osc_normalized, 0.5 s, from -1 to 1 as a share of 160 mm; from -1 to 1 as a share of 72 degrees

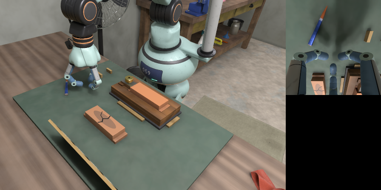R 470 59 40, 1 1 -100, -83 55 0, 27, tips 0 -22 132, 18 11 132, -19 11 132. Base. Camera 821 562 468, -63 -48 -61, -65 76 7

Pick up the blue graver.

[0.079, -0.170, 0.024, 0.006, -0.130, -0.009, 0.61, 0.000, 0.000, 0.000, 0.000, 0.000, 0.000, 0.000, 0.000, 0.000, 0.000, 0.000, 0.000]
